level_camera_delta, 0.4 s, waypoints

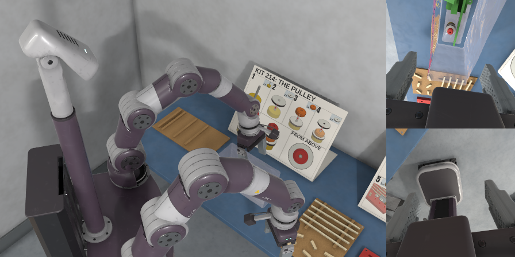R 228 1086 637, 0 100 0, 23 0 -97, 94. L 205 1140 1005, 16 97 -16, 67 1 74, 94. Base. Camera 1319, 0 70 71, 100 0 0

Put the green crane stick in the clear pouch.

R500500500 L483487490518500519501 B500500500
